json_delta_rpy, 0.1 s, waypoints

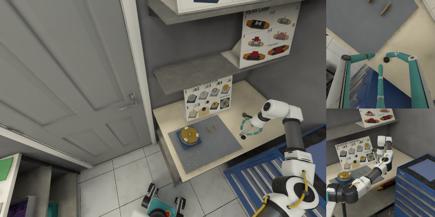R 734 -346 109, 0 2 -100, 84 -55 -2, 40, tips 0 -26 199, 22 13 199, -23 13 199. Base. Camera 186 20 919, 53 23 -82, 39 -92 -1

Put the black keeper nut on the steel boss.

{"arm": {"position": {"x": 20.7, "y": -31.4, "z": -18.9}, "rotation": {"roll": -0.7, "pitch": -0.3, "yaw": -0.1}, "thumb": {"thumb_x": 0.0, "thumb_y": -0.1, "thumb_z": 0.0}, "index": {"index_x": 0.1, "index_y": 0.0, "index_z": -0.1}, "middle": {"middle_x": -0.4, "middle_y": 0.4, "middle_z": -0.1}}, "base": {"forward": 0.2, "left": 0.3, "turn_left": 0.0}}
